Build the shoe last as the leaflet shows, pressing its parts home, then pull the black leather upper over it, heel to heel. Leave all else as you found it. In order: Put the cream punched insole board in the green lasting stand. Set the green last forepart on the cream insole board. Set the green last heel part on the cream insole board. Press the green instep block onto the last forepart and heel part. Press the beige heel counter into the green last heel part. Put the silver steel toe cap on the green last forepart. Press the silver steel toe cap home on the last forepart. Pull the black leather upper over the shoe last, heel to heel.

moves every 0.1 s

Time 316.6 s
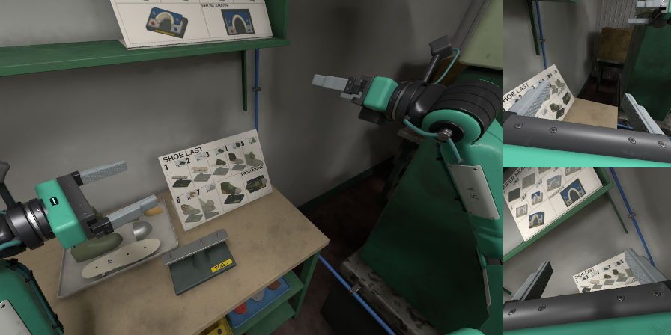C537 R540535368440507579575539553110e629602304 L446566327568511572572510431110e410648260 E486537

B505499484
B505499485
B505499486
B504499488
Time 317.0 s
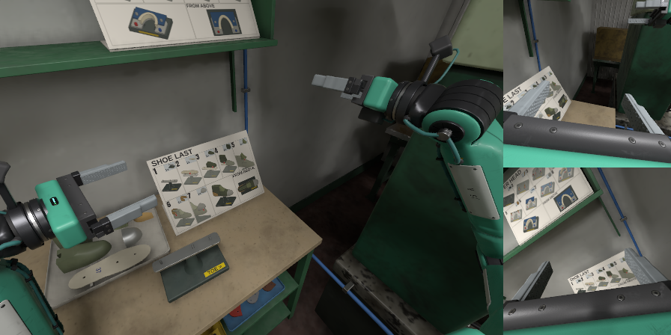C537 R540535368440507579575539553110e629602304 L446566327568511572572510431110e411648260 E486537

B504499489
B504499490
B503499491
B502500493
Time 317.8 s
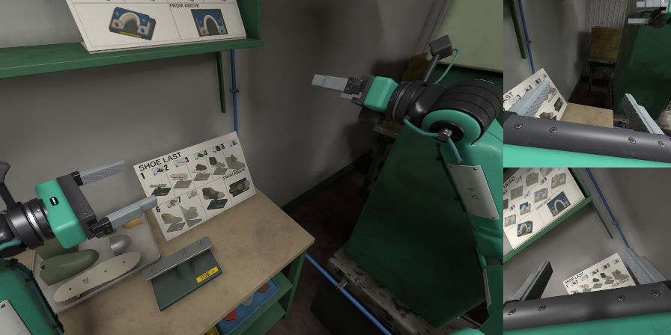C537 R540535368440507579575539553110e629602304 L446566327568511572572510431110e411648260 E486537

hold
hold
hold
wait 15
L499501499
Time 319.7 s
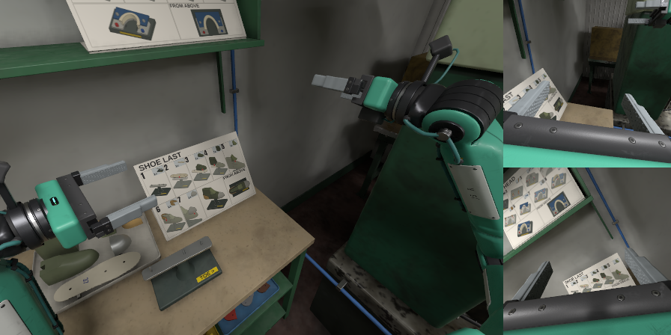C537 R540535368440507579575539553110e629602304 L446566327568511572572510431110e411648260 E486537

L497506502499501502500
L495514506498503504500e488500493
L492523509496505506500e480499488
L488532512495506507500e476499482
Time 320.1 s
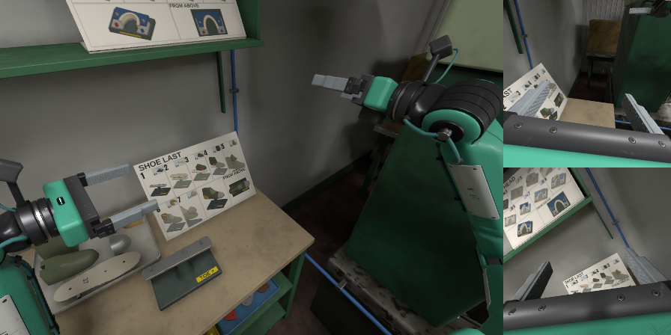C537 R540535368440507579575539553110e629602304 L444572330570517569568512428110e406648257 E486537

L483541513494507508500e471498477
L478550514493509508500e466496473
L472556512492510508500e461493470
L465561510491509507500e458489467
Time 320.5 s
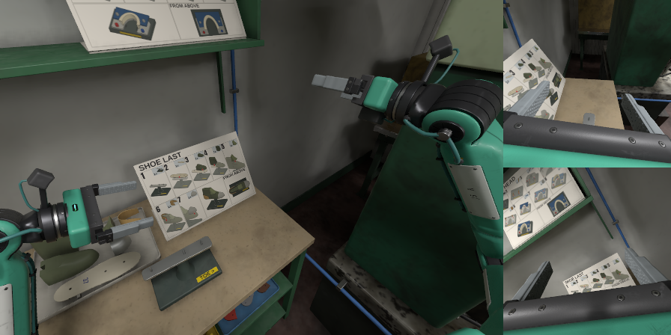C537 R540535368440507579575539553110e629602304 L436592336575531558558512419110e393647246 E486537

L458565505491508506500e457485464
L450567501491507505500e456480463
L443567495491506504500e457475463
L436564490492503503500e458471464
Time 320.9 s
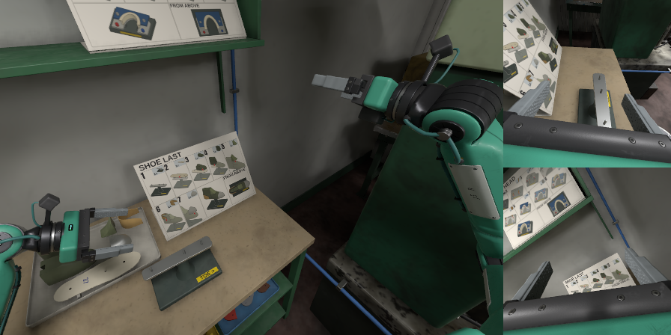C537 R541535368440507579575539553110e629602304 L416619337578544545548504412110e375639230 E486537

L431559485493501503500e461468465
L427554480494499503500e464466468
L426547477495497503500e467464471
L427538475496496504500e471465475
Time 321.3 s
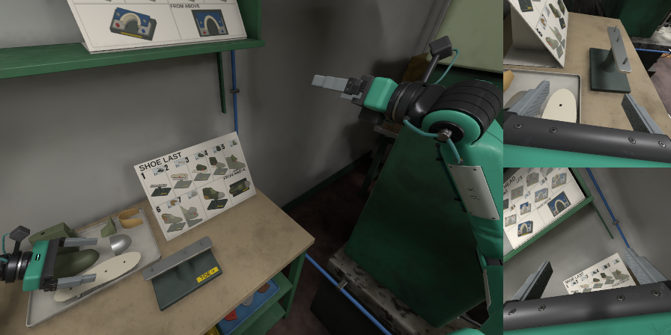C537 R541535368440507579575539554110e630602304 L387643330576550541548498412110e360625216 E486537

L431530474497495504500e475466479
L437523475498495504500e480469482
L446516477499495505500e484473486
L456510481499496505500e488477490
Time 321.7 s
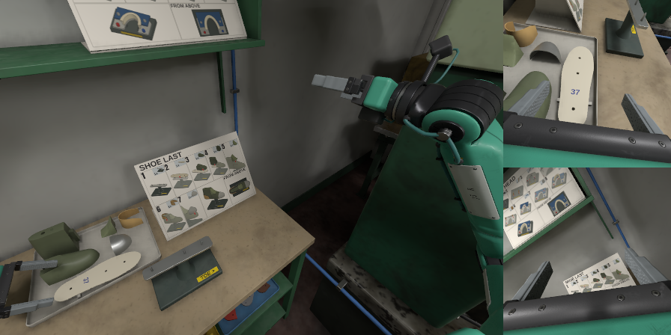C537 R541535368440507579575539553110e630602304 L360653320571555544554499416110e351612208 E486537

L468505485499497503500e491483494
L481503491499498502500e495490497
L492501495
hold
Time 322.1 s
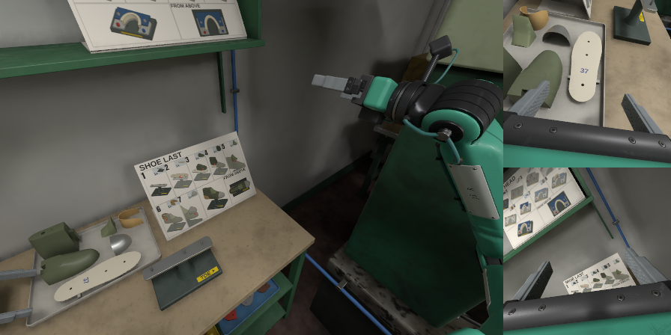C537 R540535368440507579575539553110e630602305 L350655316567558546557500418110e349607206 E486537

hold
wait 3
L502498499
hold
hold
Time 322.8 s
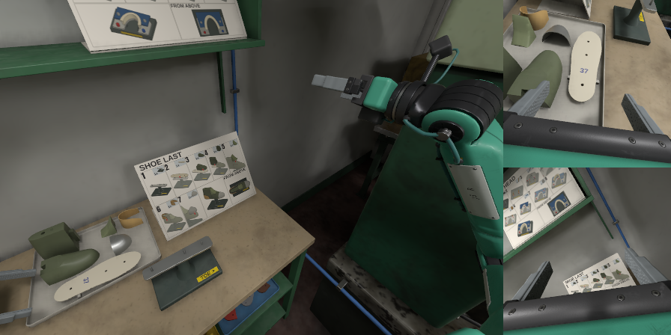C537 R540535368440507579575539553110e630602304 L350655316567558546557500418110e348607206 E486537

hold
L501504502500500500462
L502510505
L505518509
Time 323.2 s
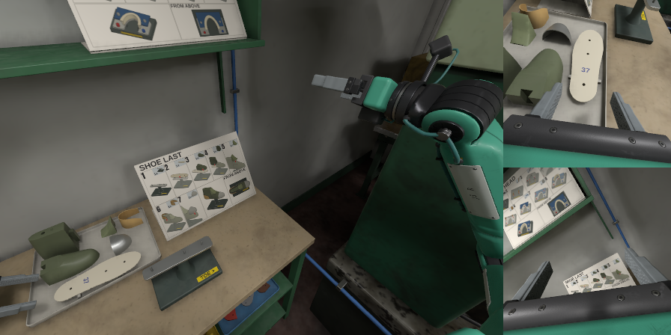C537 R540535368440507579575539553110e630602305 L351658318567558546557499418072e349608207 E486537

L508524511499499501500
L512527510
L512526508
L509521505
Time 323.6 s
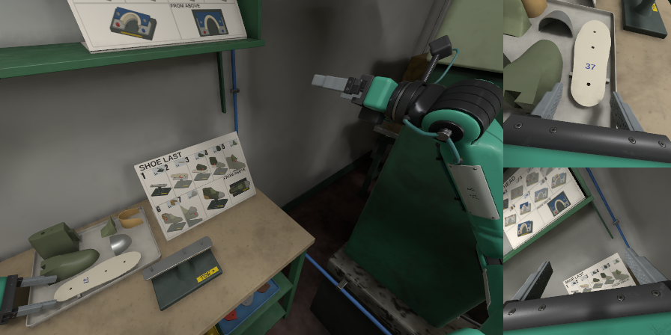C537 R540535368440507579575539553110e630602304 L355669322567559546557499418072e352615212 E486537

L506515503
L504508502
L504505501500500500500
L505501502
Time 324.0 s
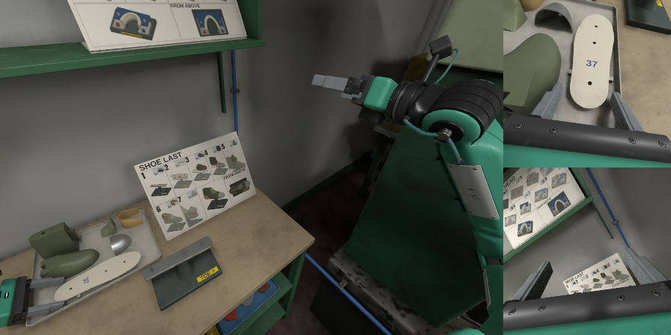C537 R540535368440507579575539553110e630602304 L357673323567559546557499418072e354618214 E486537

L508500503
L510499504
L511499504
L511499505
